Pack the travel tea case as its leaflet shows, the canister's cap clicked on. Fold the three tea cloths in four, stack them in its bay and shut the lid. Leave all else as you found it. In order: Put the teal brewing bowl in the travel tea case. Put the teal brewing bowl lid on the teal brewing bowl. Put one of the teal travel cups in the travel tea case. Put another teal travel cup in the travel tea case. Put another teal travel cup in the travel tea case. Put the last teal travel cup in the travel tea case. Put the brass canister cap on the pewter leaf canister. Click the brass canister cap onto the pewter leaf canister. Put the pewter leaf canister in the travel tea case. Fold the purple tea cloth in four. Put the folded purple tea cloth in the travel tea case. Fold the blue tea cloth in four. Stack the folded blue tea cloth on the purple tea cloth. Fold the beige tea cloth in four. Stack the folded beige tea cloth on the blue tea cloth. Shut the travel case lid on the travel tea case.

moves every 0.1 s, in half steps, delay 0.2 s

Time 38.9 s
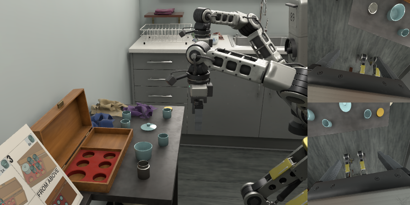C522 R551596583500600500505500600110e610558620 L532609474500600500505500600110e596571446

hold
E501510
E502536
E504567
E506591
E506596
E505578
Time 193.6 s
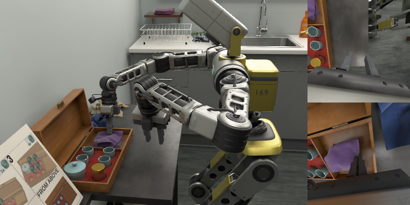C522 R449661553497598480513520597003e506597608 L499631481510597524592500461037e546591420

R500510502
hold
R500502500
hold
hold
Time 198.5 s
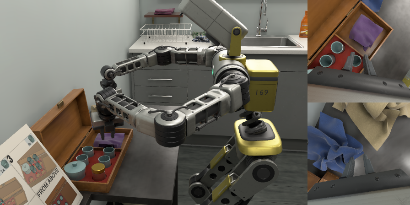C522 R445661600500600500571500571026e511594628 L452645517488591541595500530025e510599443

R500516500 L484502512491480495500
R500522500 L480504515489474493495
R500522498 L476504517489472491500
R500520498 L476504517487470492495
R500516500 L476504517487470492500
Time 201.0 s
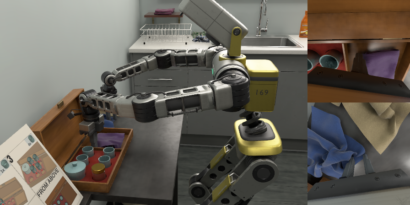C522 R445668600500600500571500571026e510598627 L435665531500600500539500592000e492602487

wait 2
R502500500 L496502501
R502496500 L494502501
R502488502 L490502501
R502480500500498500500 L486502502
R502478500500496500500 L484502502
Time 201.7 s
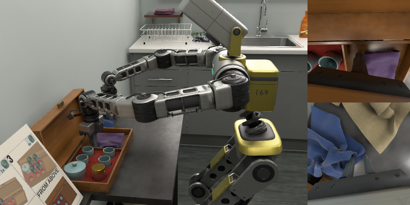C522 R445667600500600500571500571026e511597628 L435666531500600500539500592000e492603488

R502482500500492500500 L482502502
R504490497500482500500 L482502502
R504496497500474500500 L482500502
R504498497500472500500 L484498502
R504500497500472500500 L488494502
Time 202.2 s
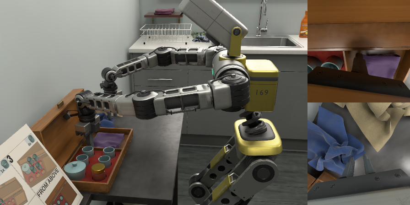C522 R446663600500600500565500576026e511595629 L431666531500600500539500592000e492603494

R504500497500476500500 L492482501
R504500497500482500500 L496472501500500502510
L503464504501498504507
L509458505503494506510e496474456
L513452508503492510500
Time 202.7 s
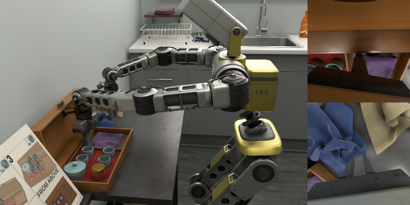C522 R447663599499600500545500589026e511595630 L428662532499600500538500592008e491600496

L516450510504490512511
L514458510505492509500
L509468507505494505500
L505484503
L502496502500498500500
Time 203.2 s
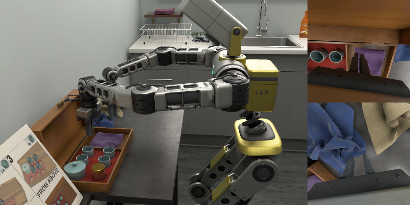C522 R447663599499600500545500589026e511595630 L432650534491600503532500595015e491594484

hold
L500500500
hold
hold
R500504500
R498510500
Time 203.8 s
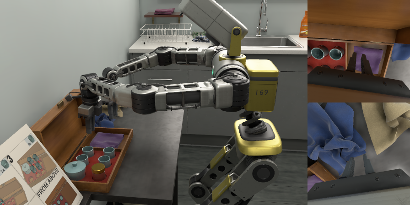C522 R447663599499600500545500589026e511595630 L432648534490599503530500595015e491594484

R498516500
R498520500
R500518502
R500516500
R500510500
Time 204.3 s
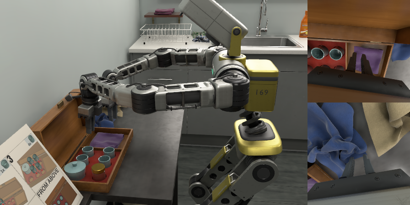C522 R447667599500600500545500589026e511597629 L432648534490599503530500595015e491594484

R500506500
R500504502
R500504502500500498496
hold
R500504500
hold
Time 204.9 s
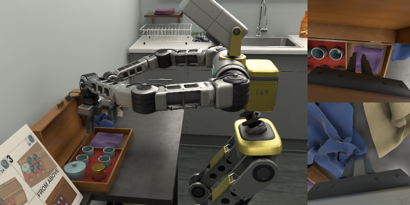C522 R447668600500600500545500589022e511598628 L432648534490599503530500595015e491594484

R500504500500500500495
hold
hold
hold
R500504500500500500496
hold
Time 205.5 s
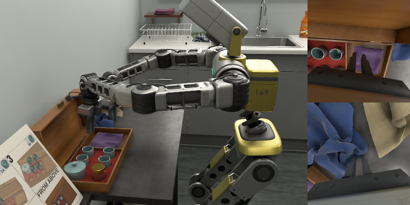C522 R447668599500600500545500589017e511598628 L432648534490599503530500595015e491594484

hold
hold
R500504502500500500496
hold
R500504502502500500497
hold
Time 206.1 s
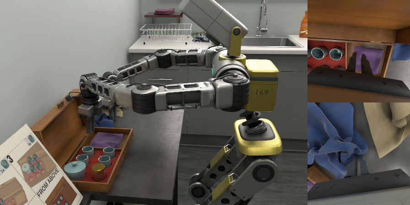C522 R446668599500600499545501589010e511598629 L432648534490599503530500595015e491594484

hold
hold
R502504502500500498495
hold
hold
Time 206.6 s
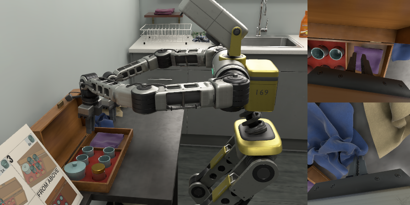C522 R446668600500600500545500589002e511598628 L432648534490599503530500595015e491594484

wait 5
R502502502498500500500 L503500506500500502500
R505498503496498501500 L506500515501498504504
R507490507490496501500 L510498527501496506500
R510482511486494502500 L515498536503494508504
R512478512484492502500 L518496544503494508500
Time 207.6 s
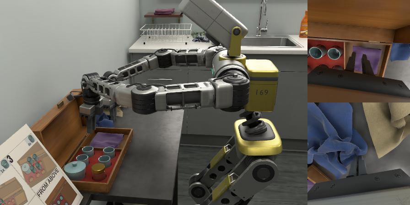C522 R447668600499600498544502590002e512598630 L433648537488599504529500596019e491594484

R512478512484492502500 L519496548503494508504
R514480514484492502500 L519498552501494510500
R518482514482492504500 L519500552501492510500
R520486515482492504500 L517502550503494510500
R520488515482494504500 L515506548503494508500e498496529
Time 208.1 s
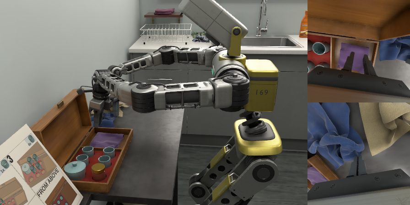C522 R451662604497599483537517591002e517596640 L438647549480598505524500597027e491594487

R518490514484494502500e529498534 L513510549501494506500
R518490514484494502500 L511510551501496506500
R514490510488494502500 L511510549501496508500
R509496507492496501500 L511512549501496508500
L513510551503496506500
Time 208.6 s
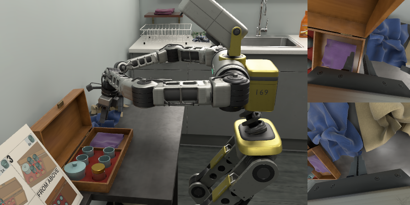C522 R456658608496594467531532590002e525597651 L442650564472596505518500598027e491594498

L513512549503494506500
L510516541501496506500
L507524533501498506500
L503530524501498504500
L502532514
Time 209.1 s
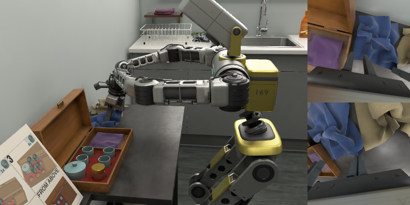C522 R456658608496594466530534589002e526597652 L445654576467594505514500599027e493597508

L501526506
L500518502
L500508500
hold
hold
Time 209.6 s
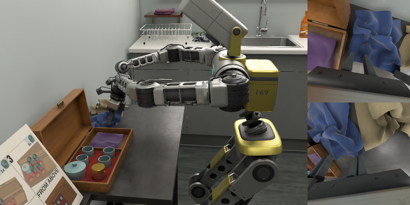C522 R456658608496594466530534589002e526597652 L445660578466594505513500599027e494600510

L503504495
L507508491
L510514484
L512516482
L508518487
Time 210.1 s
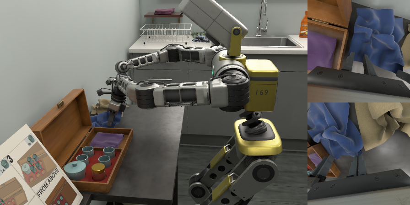C522 R456658608496594466530534589002e526597652 L446661577466594505514500599027e493600509

L505520493
L502520498
L500516500
L500512500
L500508500
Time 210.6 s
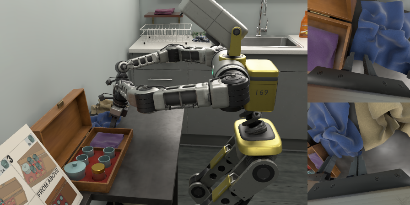C522 R456658608496594466530534589002e526597652 L447666574466594505514500599027e493603506

L500504500
hold
hold
L500504500500500500495
hold
hold
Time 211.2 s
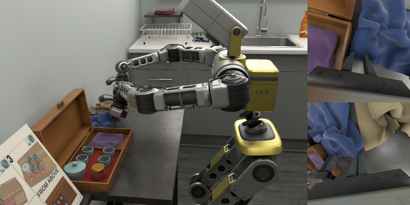C522 R456658608496594466530534589002e526597652 L447667574466594505513500599023e493604506

R500500500
L500504500500500498495
hold
hold
hold
L500504500500500500496
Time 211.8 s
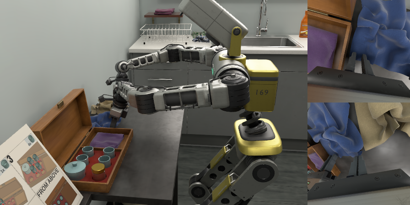C522 R456658608496594466530534589002e526597652 L447667574466594505513500599018e493604506

hold
hold
hold
L502504498500500500495
hold
L500504500
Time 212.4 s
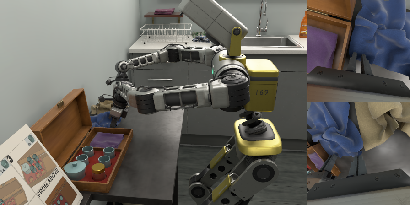C522 R456658608496594466530534589002e526597652 L447667574466594505514500599009e493604506

hold
L500504498500500498497
hold
L500504500500500500505
hold
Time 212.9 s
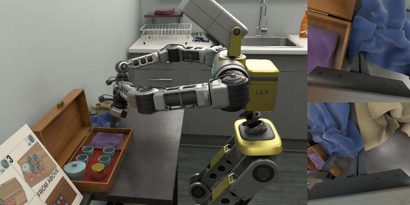C522 R456658608496594466530534589002e526597652 L447667574466594505514499599003e493604506

L500504500498500500495
hold
hold
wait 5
R500496500500500502500 L502496498e498490498
R502488500503500504500 L503484495
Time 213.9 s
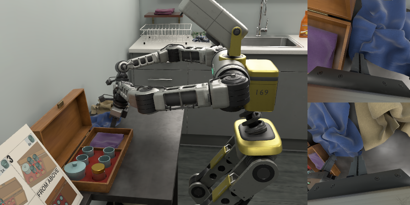C522 R456658608496594466530534589002e526597652 L447667574466594505514500599002e493604506

R502476500505500507500 L505464495
R502466500507500509500 L509446493
R504460499508500511500 L511438492
R504458499508500511500 L511436492
R504456499508500511500 L511434492
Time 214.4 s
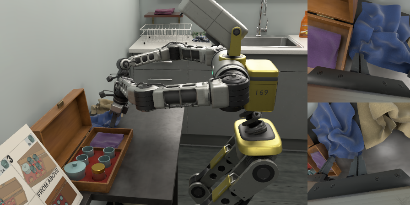C522 R457653608491595469528532590002e527594654 L449660573466594505514500599002e492600503

R504456499508500511500 L513434492e496460484
R506454497507500509500 L513436490500500498500
R509450495507498507500 L515438490499502496500
R515444494505496503500 L519438489499504496500
R521440491504496501500 L520438487499504496500
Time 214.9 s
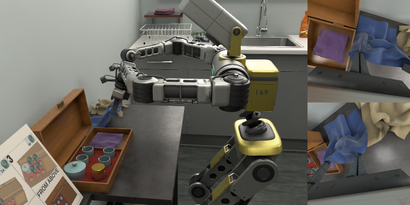C522 R458640607481595477525527593002e531587658 L452641571467594505514500599002e491589498

R523438489504496501500 L520438487499504494500
R521440489504496499500 L521440489499506494500
R521440491504496499500e506466497 L523438489497506494500e503466492
R523438489504496499500 L523438489497504494500e507462489
R525440488504496499500 L524440487499504494500
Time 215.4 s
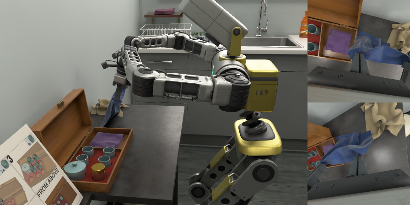C522 R464624605480596480522524595002e533579658 L458624567471596506519500598002e492581495

R528446484504494497500 L528448484499506494500
R537458479503492495500 L535458477501508492500
R546466471503492494500 L545466472501510490500
R550472467503492494500 L550470469503510490500
R552476467501490492500 L552474467503510490500
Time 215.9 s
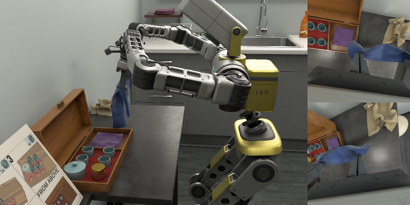C522 R471611601482597483517521596002e534574657 L465610563477597507524499597002e493575491

R554476466501490490500 L554476464500510488500
R554476466503490490500 L554476464500510488500e510480458
R554476466503490492500 L554476464502510488500e514472456
R554476464501490492500 L554478464502510488500e513482460
R554482464501490490500 L554482466502510488500e509494466
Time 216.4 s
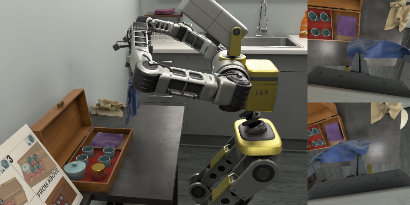C522 R485603592491598484511517598002e534569656 L479603554487599510532494594002e494572481

R554488464501492490500 L554488464500510488500e513490462
R553496462501492492500 L555496460500508486500e518484457
R555504462499492492500e496486488 L555504460500508486500
R555508460499494490500 L555508460500508486500
R555510460499494490500 L555510458500506486500
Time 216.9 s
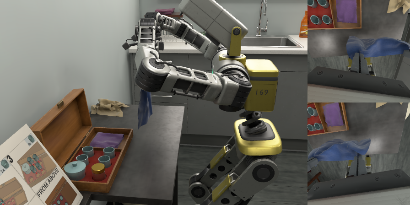C522 R500599583500599484504515599002e532565653 L494599544499599512540489591002e498568469

R555510460499492490500 L555512458498506488500
R555510460499492490500 L553510458498506488500
R551510463499494490500 L551510461500506488500
R547510463499496490500 L549508463500506488500
R537506473499496492500e492490483 L539506472499506490500
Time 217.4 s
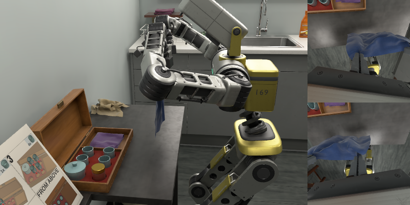C522 R515602572510598484499516599002e529563648 L509602533511599512544484589002e502572458

R524504485499496496500 L524504483499504494500
R511502494 L509502493
L502500498
hold
hold
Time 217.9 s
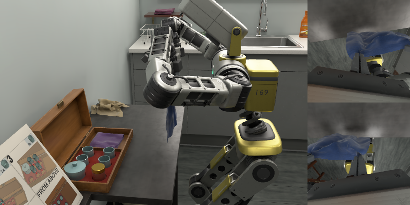C522 R524603566515597484496517599002e527562645 L518603527519598511546481587002e504574453

hold
hold
R500500500
hold
hold
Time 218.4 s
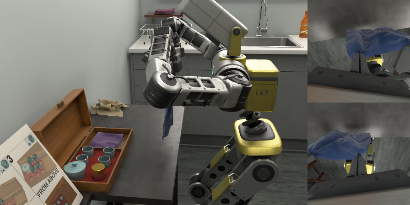C522 R524603566515597484496517599002e527562645 L518603527519598511546481587002e504574453

hold
hold
hold
hold
hold
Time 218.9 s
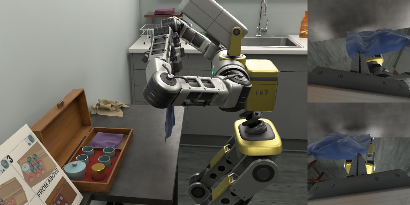C522 R524603566515597484496517599002e527562645 L518603527519598511546481587002e504574453

hold
hold
hold
hold
hold
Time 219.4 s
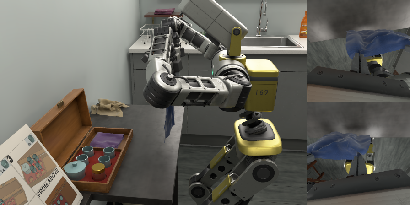C522 R524603566515597484496517599002e527562645 L518603527519598511546481587002e504574453

hold
hold
hold
hold
hold
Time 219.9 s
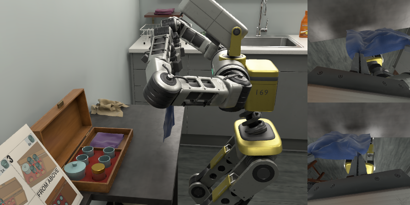C522 R524603566515597484496517599002e527562645 L518603527519598511546481587002e504574453

hold
hold
hold
hold
hold
